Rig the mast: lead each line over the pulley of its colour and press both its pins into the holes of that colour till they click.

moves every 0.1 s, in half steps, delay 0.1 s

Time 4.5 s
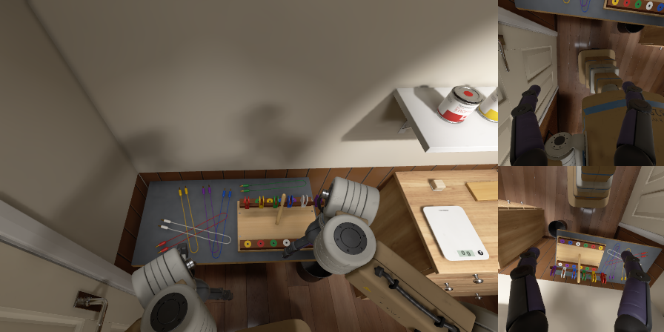C556 R533649289500600500401500483126t500426646i500574647e566599241 L465655262500600500599500517126t500575646i500426647e438595214

R503498497 L503498497
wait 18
B502499498
B508498493
B515496486
L503498503 B523494479
B530491473
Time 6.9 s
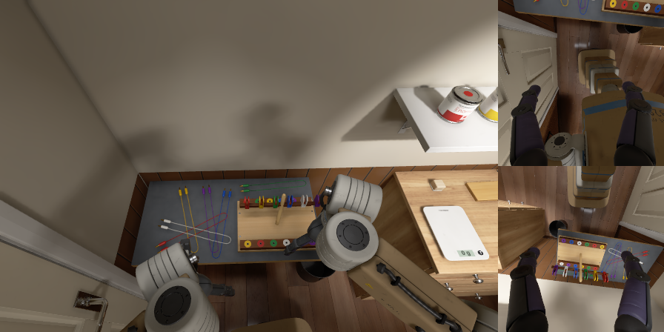C556 R536649293500600500401500486126t500426646i500574647e567599245 L467655268500600500599500514126t500575646i500426647e439595223

B537489468
B541488464
B544487461
B545486460
B547486459
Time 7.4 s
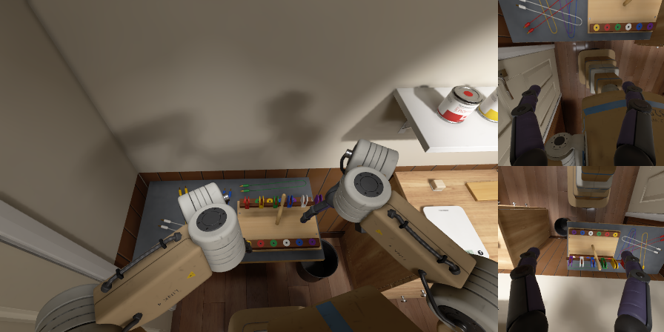C556 R550649312500600500400500498126t500426646i500574647e576599261 L478656296500600500600500502126t500575646i500426647e446594256

B546486459
B542487462
B537489466
B533491471
B527493477
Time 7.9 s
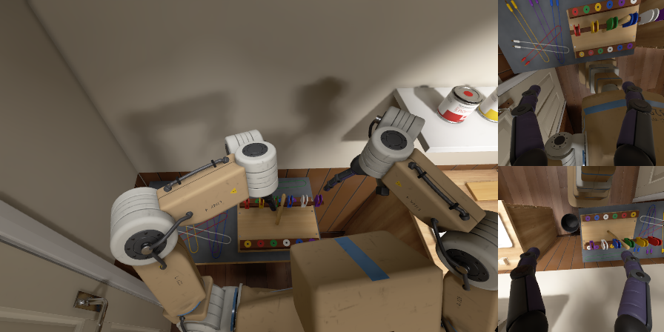C556 R569649331500600500401500512126t500426646i500574647e586599275 L495655324500600500599500488126t500575646i500426647e456594287

B520494483
B512496489
hold
hold
hold
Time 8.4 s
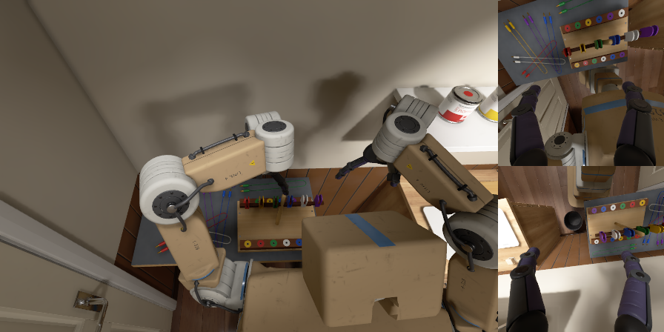C556 R575649336500600500401500516126t500426646i500574647e590599279 L502655333500600500599500484126t500575646i500426647e460594296

hold
hold
hold
hold
hold
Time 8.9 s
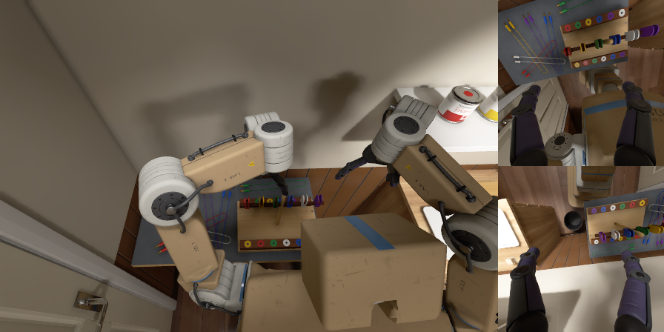C556 R575649336500600500401500516126t500426646i500574647e590599280 L501656333500600500599500484126t500575646i500426647e460594296

hold
hold
hold
E513511
E537531
E560550
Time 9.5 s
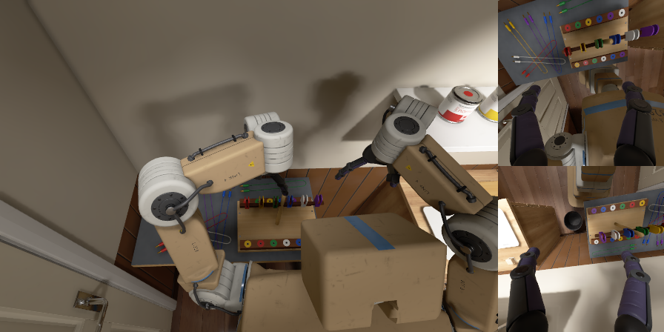C556 R575649336500600500401500516126t500426646i500574647e590599280 L501655333500600500599500484126t500575646i500426647e460594296

E568556
E552543
hold
hold
hold
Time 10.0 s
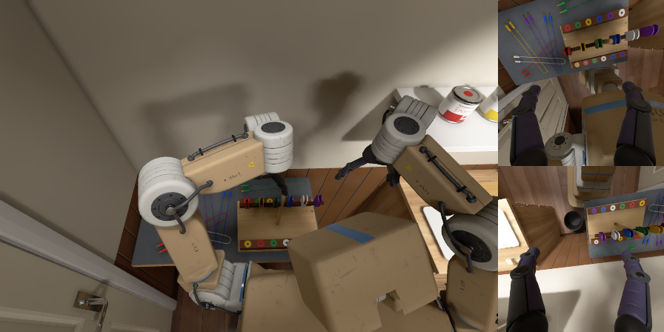C556 R575649336500600500401500516126t500426646i500574647e590599280 L501655333500600500599500484126t500575646i500426647e460594296

hold
hold
hold
R490514492496492499500t500503500i500497500 L506504490492494493500t500497500i500504500
R477534487494484498500t500512500i500488500e511502511 L512512481481488484500t500488500i500512500e469514520
R460556482494472498500t500512500e534498518 L513518473468480477500t500488500i500512500e448524527
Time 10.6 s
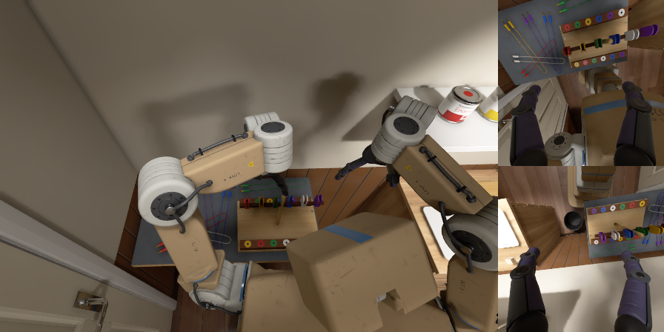C556 R573652335501600497401502511121t500431647i500569647e590599281 L503657331505600494599494488121t500570646i500432647e457596298

R449570476497464501500t500510499i500490499e557498531 L513518467459474473500t500490500i500511500e431540544
R447578470506464513500t500507500i500490500e602508553 L510510463453470471500t500493500i500511500e420560561
R445582470512468529500t500505500i500489500e637526573 L509504461448466469500t500495500i500511500e410582565
R450576474513482548500t500505500i500488500e661556583 L503496465445464470500t500495500i500511500
R455572473508500566500t500506500i500489499 L496488466440460472500t500494500i500511498
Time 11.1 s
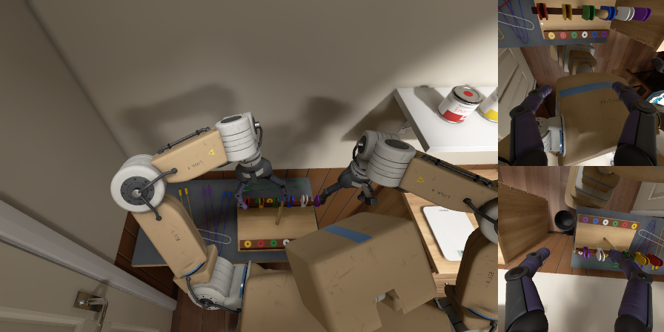C556 R559673329486599502402486483090t500444646i500551647e616604294 L505659322536585461593471523090t500556646i500450647e436612311

R460564476498518575500t500507500i500489494 L485478477436456472500t500493499i500511493
R468552479487528572500t500508500i500488488 L475472488437454475500t500492500i500512488
R473546481474536565500t500508499i500487486 L462470502437450479500t500492498i500512486
R477544482466540560500t500508495i500489490 L453472511439448485500t500492495i500511490
R479544483459542555500t500508492i500490495 L446474524440444489500t500492492i500510495
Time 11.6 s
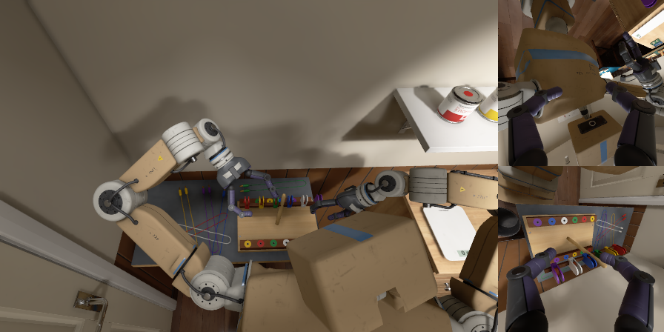C556 R549685325437578503423437507061t500455646i500532634e649635307 L500653320568550447570478568060t500545645i500468633e413644310

R481542484457542550500t500509489i500491498e556612501 L444478532443442492500t500491489i500509499
R481540484452544545500t500511488i500494499 L442484537444440499500t500488489i500505500
R480538486452544541500t500509492i500496500 L441488541445440504500t500490492i500504500
R478538485448544540500t500507496i500498500 L443490546445438508500t500493496
R478538485446542534500t500505499 L447494548446440511500t500495499
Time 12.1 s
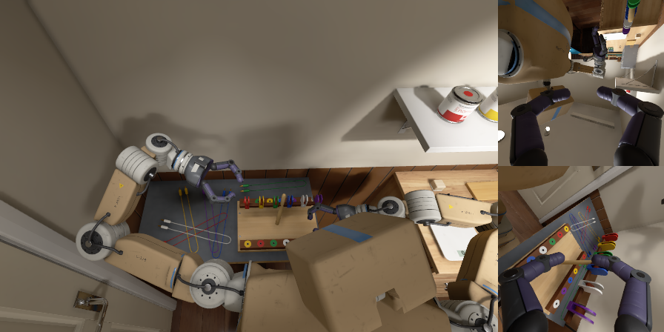C556 R542695322412548508465427559035t500471630i500522631e659662307 L484648330592526472523519595034t500529630i500478631e403657293

R476540484442540533500t500505500 L452500550445442513500t500496500
R476540484443540531500t500505500 L457506554445442515500t500495500
R472542483440540528500e482588491 L461514560443442518500t500497500
R471542482441538524500 L467520562443444518500
R471542482444534521500 L470534565443444518500
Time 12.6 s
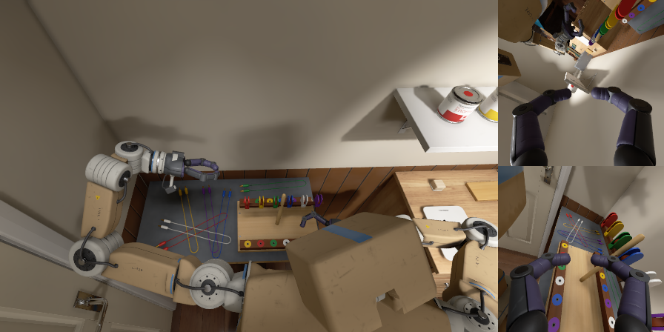C556 R535705318407531521509466593028t500478630i500522631e656685304 L472650346594533508472563572027t500522630i500479631e403657292

R472540483450528517500 L469546567443444518500
R475534486466520510500 L467562567444444517500
R479528487481510505500 L466574564446444517500
R487518490490504503500 L460590557445442519500
R496508494 L453598548447442520500
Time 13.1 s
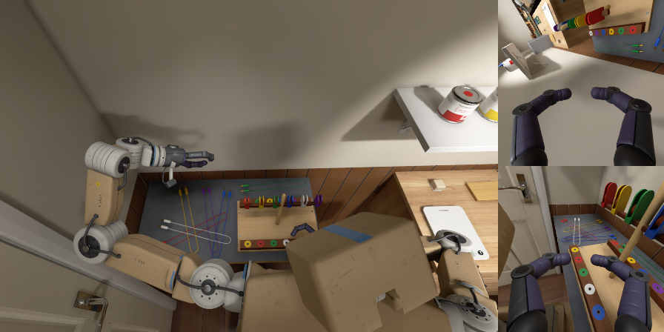C556 R528715315409529528529500596027t500478630i500522631e649699302 L462667364578556529440579511027t500522630i500479631e405654298

L447604535451444520500
L443606525457448522500
L437604512459450522500
L434600500463452524500
L428598487464454525500
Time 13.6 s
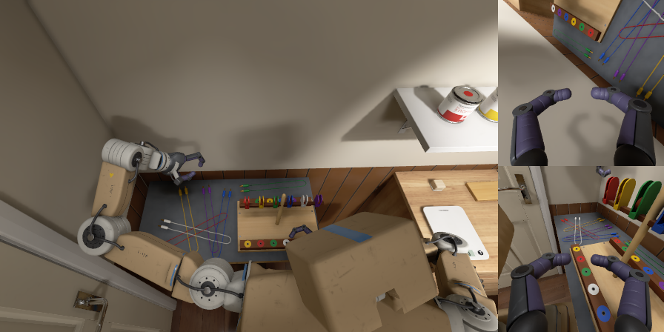C556 R528716315409529528530500596027t500478630i500522631e649700302 L446695372551580531437560451027t500522630i500479631e406654300

L425594479468456526500
L422590469470458527500
L419584461472460528500
L418576452474462528500
L414570445473462530500
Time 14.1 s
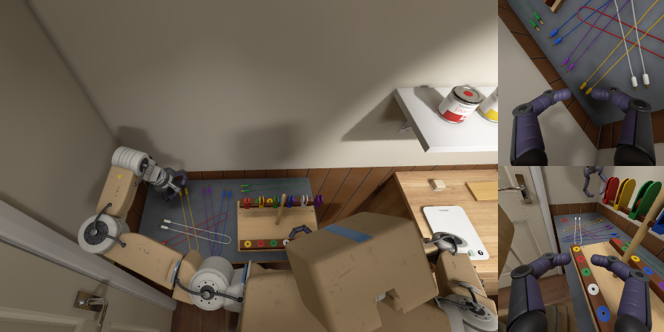C556 R528716315409529528529500596027t500478630i500522631e649700302 L424720365521596520453528417027t500522630i500479631e405655298

L415560438474464533500
L418552440479468532500
L437552452483476526500
L464558466490486515500
L485552483496494509500
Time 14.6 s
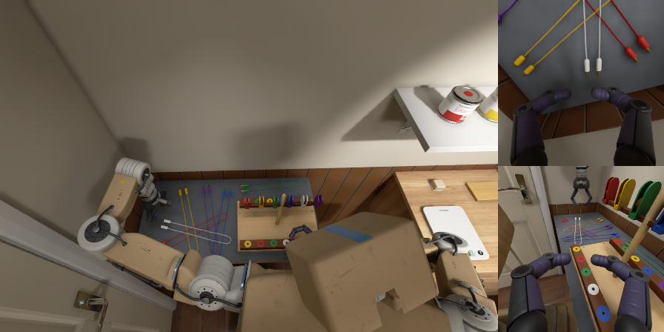C556 R528716315409529528529500596027t500478630i500522631e649700302 L404736351494600503474502403027t500522630i500479631e405656298

L497542492
L501522496
hold
L503498499
L503496499
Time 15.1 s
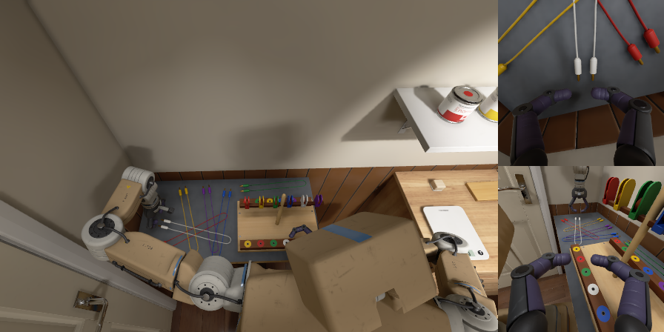C556 R528716315409529528529500596027t500478630i500522631e649700302 L403744350491600502475500403027t500522630i500479631e405658298

hold
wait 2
R501496496 L504492495
hold
R503496497
R503496497
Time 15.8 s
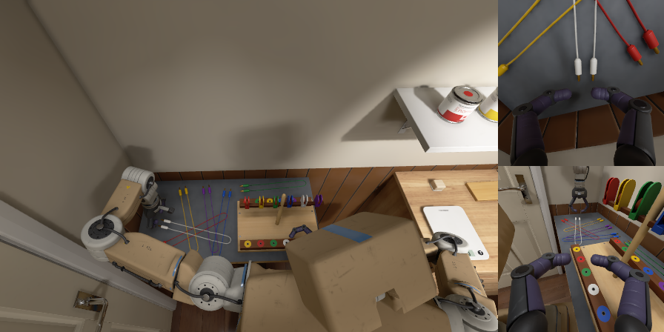C556 R528716315409529528529500596027t500478630i500522631e649700302 L403744350492600503475500403027t500522630i500479631e405658298

hold
L501498498
L491506501e503504510
L483518506e506508517
L480530507e510508523
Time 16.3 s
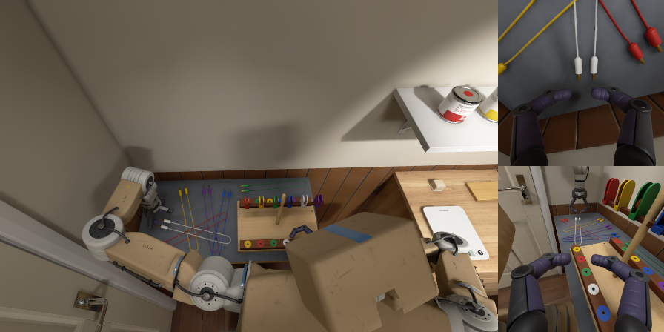C556 R528715315409529528529500596027t500478630i500522631e649700302 L401746351492600502475500403027t500522630i500479631e405659299

L486536507500500500500e506510522
L503532499e506512513
L521524491e502514505
L535512488e499510497
L544502487e498506499
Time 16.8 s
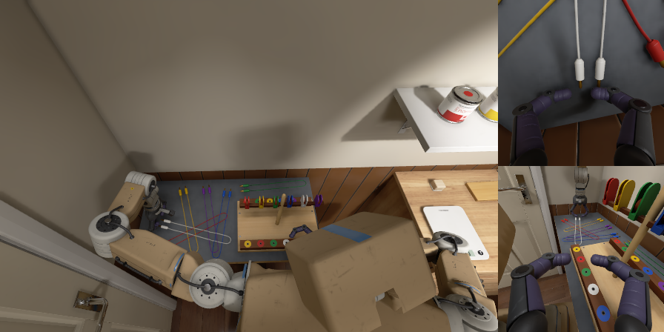C556 R528715315409529528529500596027t500478630i500522631e649700302 L403754351492600502475500403026t500522629i500479631e406661301

L549498485e497506501
L549496485
L545498485t500500501
L539496488
L520494493
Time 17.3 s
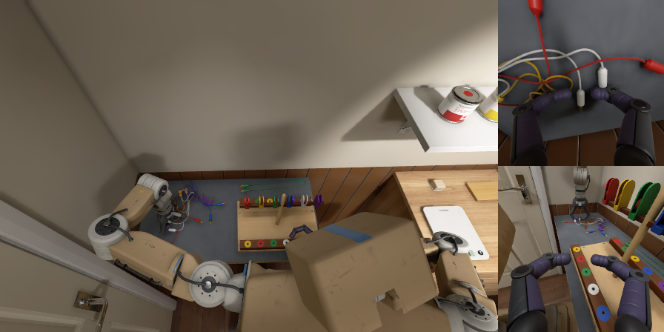C556 R528715315409529528529500596027t500478630i500522631e649700302 L414754348491600502475500403027t500522630i500479631e405662300

L496492499
L480494503
L474500505t500495500i500505500
L481506503
L491510501i500505500
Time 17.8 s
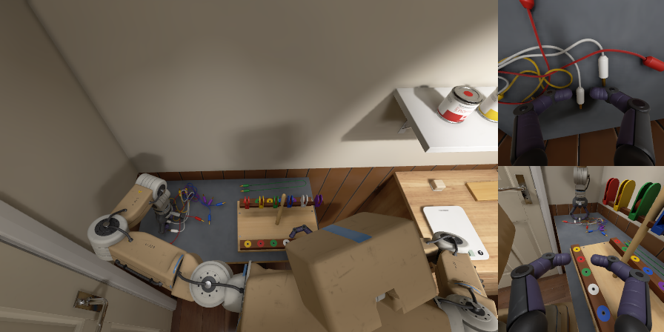C556 R528715315409529528529500596027t500478630i500522631e649700302 L410754349492600502475500403020t500518630i500482631e405662300

L498506499t500497500i500505500
Li500505500
Lt500497500i500505500
Lt500497500i500505500
Lt500497500i500505500
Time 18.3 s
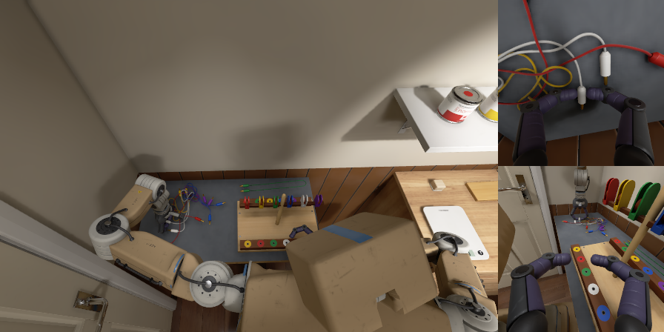C556 R528715315409529528529500596027t500478630i500522631e649700302 L410755349492600502475500403009t500514630i500488630e406662301

Lt500499499i500504498
Lt500492495i500514491
Lt500485489i500523482
Lt500483488i500525480
Lt500482489i500526481
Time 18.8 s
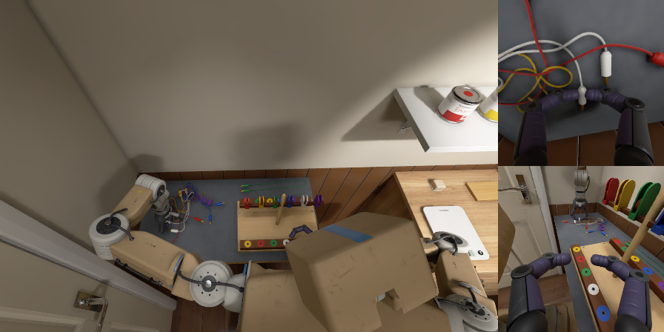C556 R528715315409529528529500596027t500478630i500522631e649700302 L410756349492600502475500403005t500512628i500491629e406662301

hold
hold
Li500527479
hold
hold
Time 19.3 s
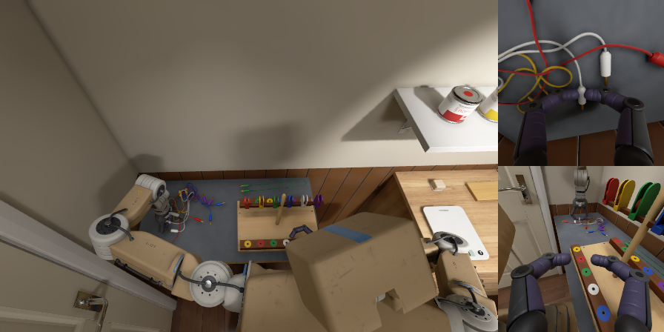C556 R528715315409529528529500596027t500478630i500522631e649700302 L410755349492600502475500403004t500512628i500491629e406662301

hold
hold
hold
hold
hold
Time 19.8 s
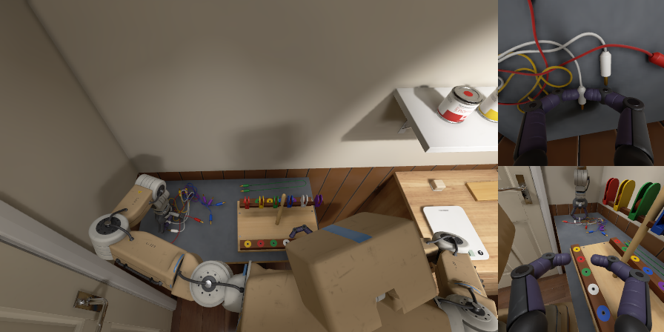C556 R528715315409529528529500596027t500478630i500522631e649700302 L410755349492600502475500403004t500512628i500491629e406662301

hold
hold
hold
hold
hold
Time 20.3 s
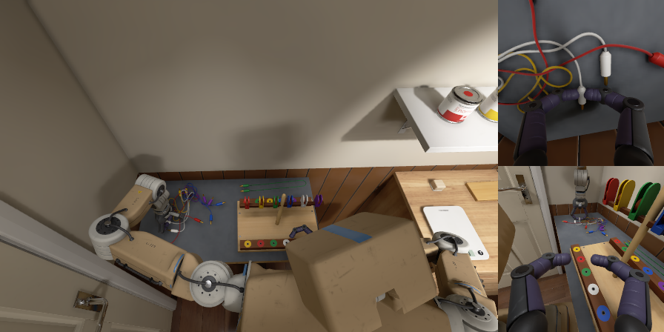C556 R528715315409529528529500596027t500478630i500522631e649700302 L410755349492600502475500403004t500512628i500491629e406662301

hold
hold
hold
hold
hold
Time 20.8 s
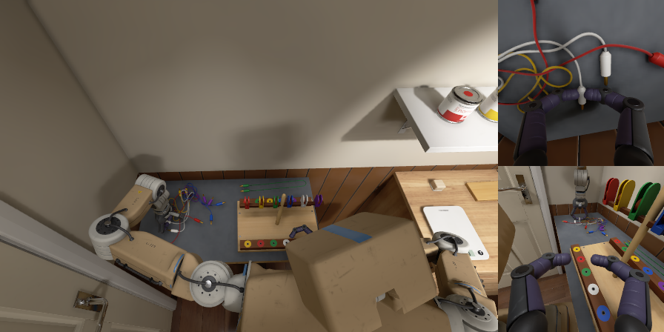C556 R528715315409529528529500596027t500478630i500522631e649700302 L410755349492600502475500403004t500512628i500491629e406662301

hold
hold
hold
hold
hold
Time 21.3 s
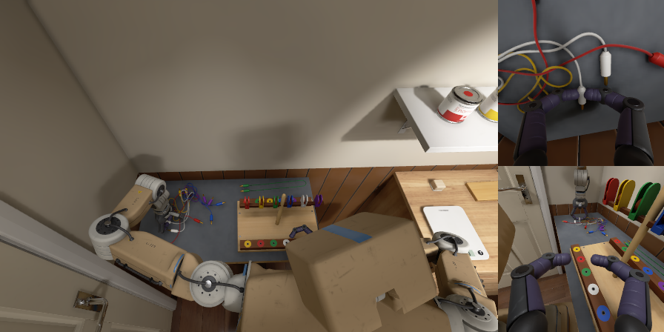C556 R528715315409529528529500596027t500478630i500522631e649700302 L410755349492600502475500403004t500512628i500491629e406662301

hold
hold
hold
hold
hold
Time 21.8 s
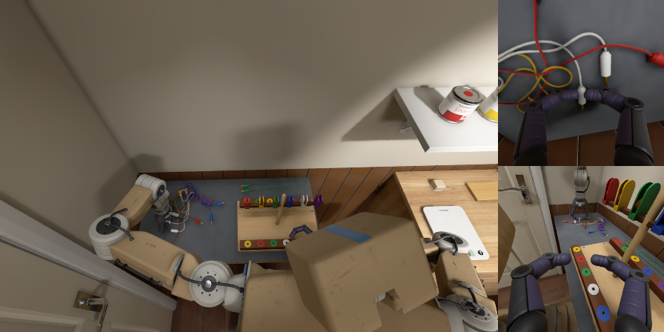C556 R528715315409529528529500596027t500478630i500522631e649700302 L410755349492600502475500403004t500512628i500491629e406662301

hold
hold
hold
hold
hold
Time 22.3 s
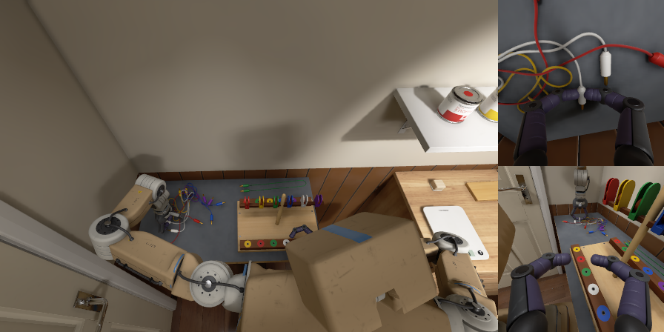C556 R528715315409529528529500596027t500478630i500522631e649700302 L410755349492600502475500403004t500512628i500491629e406662301

hold
hold
hold
hold
hold
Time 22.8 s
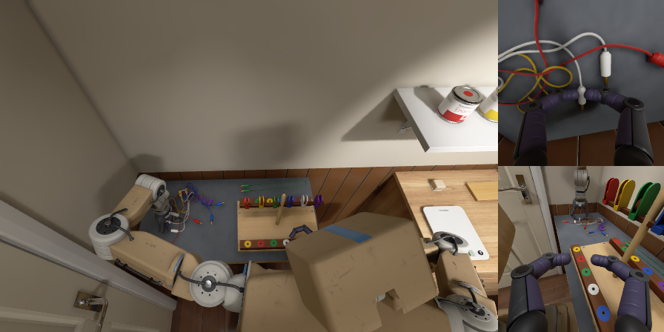C556 R528715315409529528529500596027t500478630i500522631e649700302 L410755349492600502475500403004t500512628i500491629e406662301

hold
hold
hold
hold
hold
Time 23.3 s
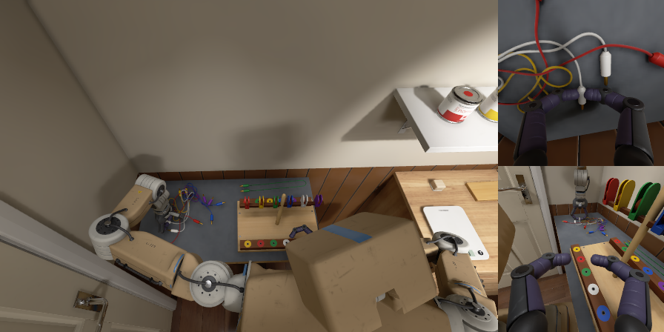C556 R528715315409529528529500596027t500478630i500522631e649700302 L410755349492600502475500403004t500512628i500491629e406662301

hold
hold
hold
hold
hold
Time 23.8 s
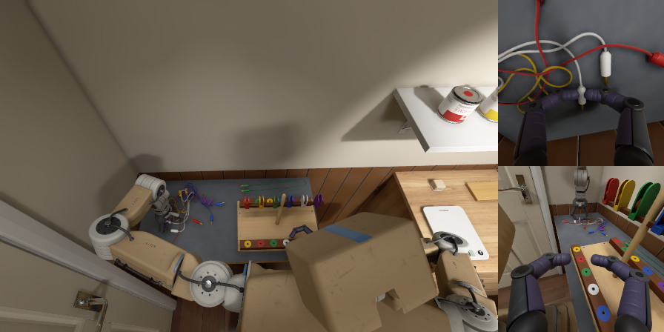C556 R528715315409529528529500596027t500478630i500522631e649700302 L410755349492600502475500403004t500512628i500491629e406662301

hold
hold
hold
hold
hold
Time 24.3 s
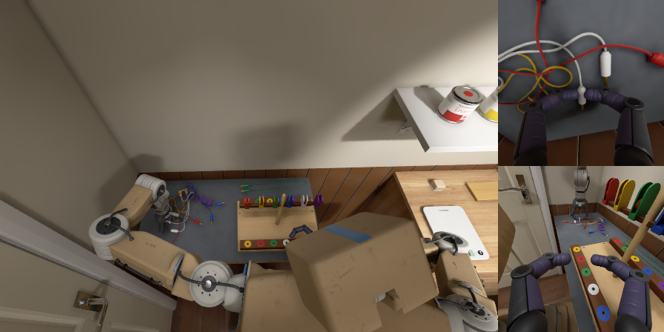C556 R528715315409529528529500596027t500478630i500522631e649700302 L410755349492600502475500403004t500512628i500491629e406662301

hold
hold
hold
Lt500484490i500527478
hold
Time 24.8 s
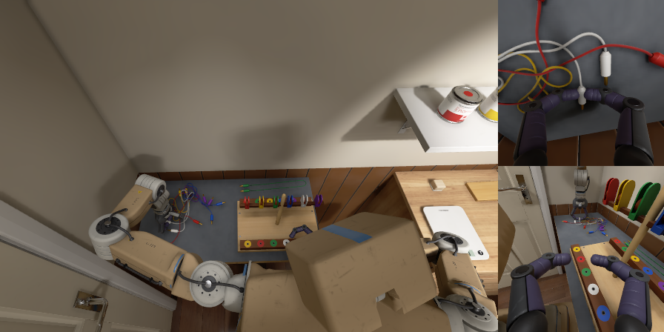C556 R528715315409529528529500596027t500478630i500522631e649700302 L410755349492600502475500403004t500512628i500491629e406662301

hold
hold
hold
hold
hold
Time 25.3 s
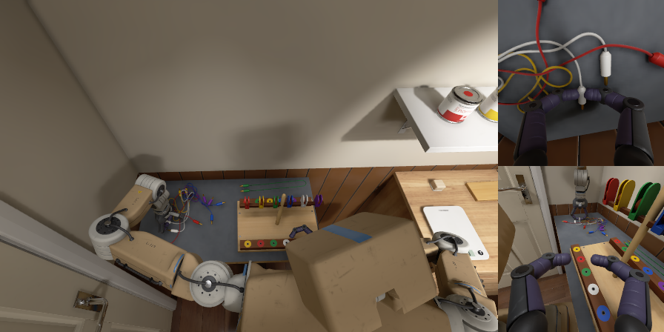C556 R528715315409529528529500596027t500478630i500522631e649700302 L410755349492600502475500403004t500512628i500491629e406662301

hold
hold
hold
hold
hold
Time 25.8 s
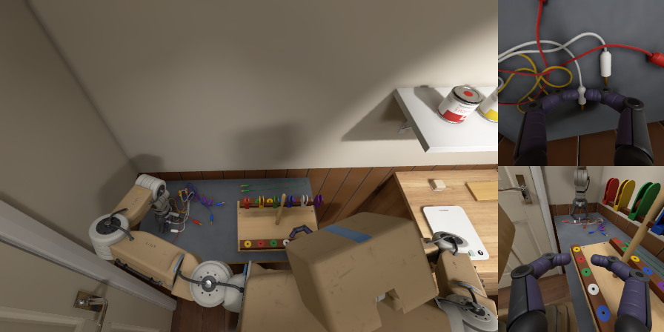C556 R528715315409529528529500596027t500478630i500522631e649700302 L410755349492600502475500403004t500512628i500491629e406662301

hold
hold
hold
hold
hold
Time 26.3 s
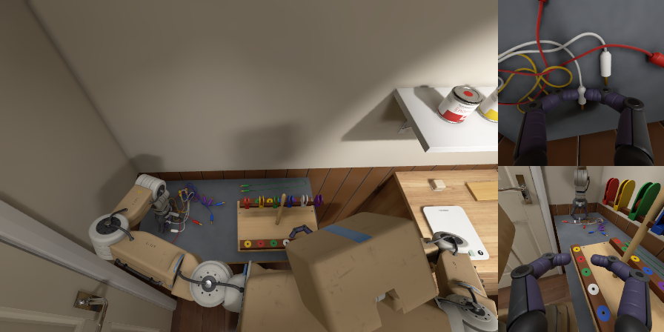C556 R528715315409529528529500596027t500478630i500522631e649700302 L410755349492600502475500403004t500512628i500491629e406662301

hold
hold
hold
hold
hold
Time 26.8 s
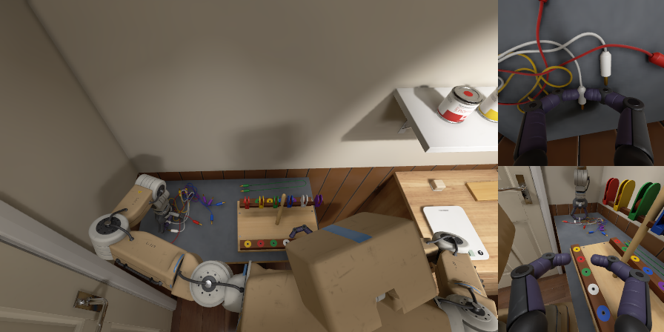C556 R528715315409529528529500596027t500478630i500522631e649700302 L410755349492600502475500403004t500512628i500491629e406662301

hold
hold
hold
hold
hold
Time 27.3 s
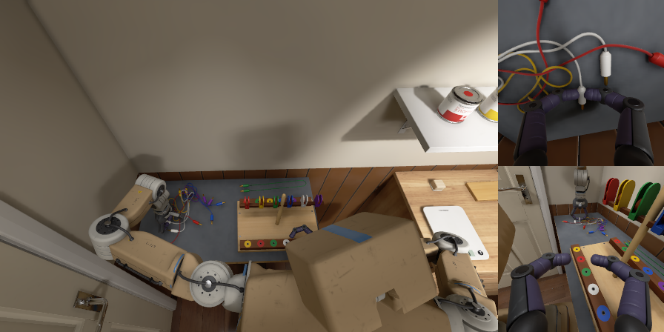C556 R528715315409529528529500596027t500478630i500522631e649700302 L410755349492600502475500403004t500512628i500491629e406662301

hold
hold
hold
hold
hold
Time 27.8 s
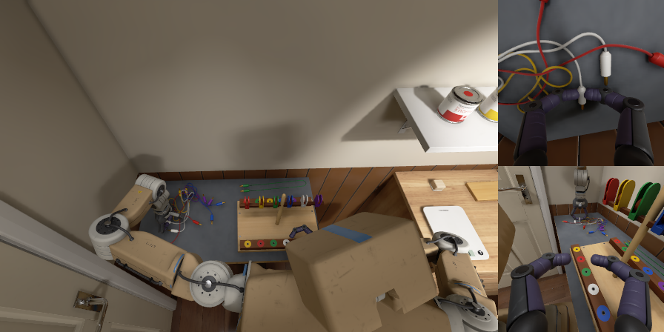C556 R528715315409529528529500596027t500478630i500522631e649700302 L410755349492600502475500403004t500512628i500491629e406662301

hold
hold
hold
hold
hold
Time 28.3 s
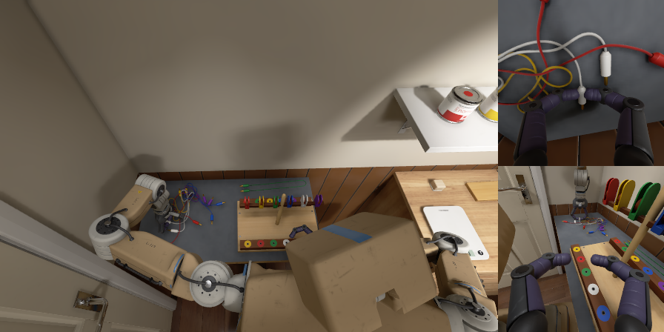C556 R528715315409529528529500596027t500478630i500522631e649700302 L410755349492600502475500403004t500512628i500491629e406662301

hold
hold
hold
Li500527477
hold
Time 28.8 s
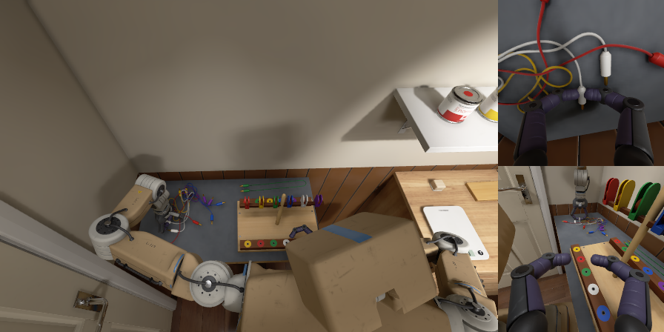C556 R528715315409529528529500596027t500478630i500522631e649700302 L410755349492600502475500403004t500512628i500491629e406662301

hold
hold
hold
hold
hold
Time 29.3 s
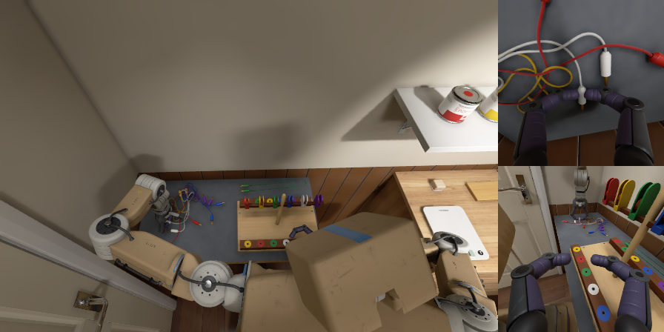C556 R528715315409529528529500596027t500478630i500522631e649700302 L410755349492600502475500403004t500512628i500491629e406662301

hold
hold
hold
hold
hold
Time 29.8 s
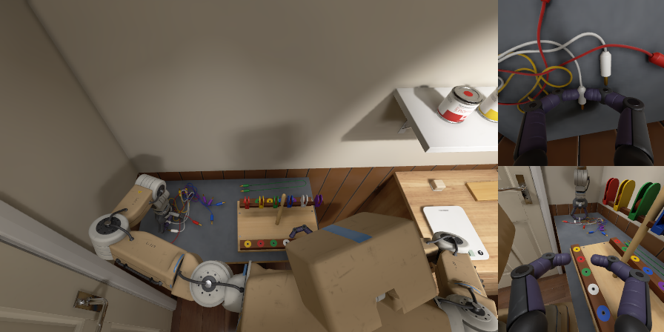C556 R528715315409529528529500596027t500478630i500522631e649700302 L410755349492600502475500403004t500512628i500491629e406662301

hold
hold
hold
hold
hold
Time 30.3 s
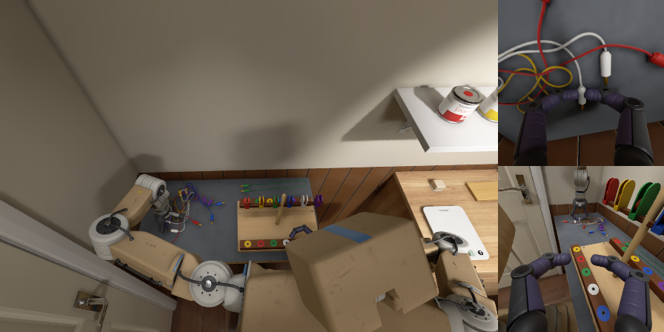C556 R528715315409529528529500596027t500478630i500522631e649700302 L410755349492600502475500403004t500512628i500491629e406662301

L501490496
L501480496
L503460499498500499500
L503444499499500497500
L504428500510490485500
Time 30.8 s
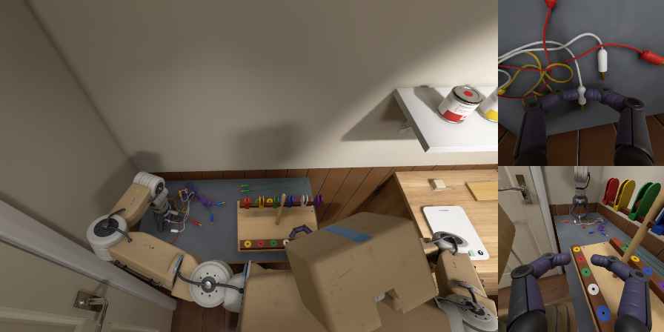C556 R528715315409529528529500596027t500478630i500522631e649700302 L410747349494600502476501403004t500512629i500491629e405661299

L507420498524480471500
Re499498502 L508424497528480468500e479514423
L507432498527486476500e485508434
L504440500523490481500e490498442
L507442503524492482500e493498446
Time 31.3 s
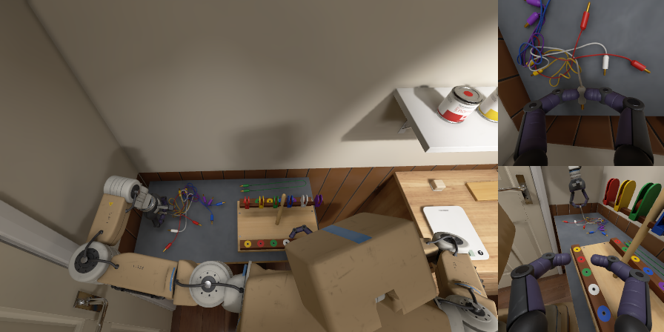C556 R528715315409529528529500596027t500478630i500522631e649699302 L412731350513596524491525404004t500512629i500491629e401664281

L510430502527496481500e495496442
L517398505537500482500e499492431
L525372508545508485500e500480425
L530358510547514491500e504470431
L530360512545520496500e509460445
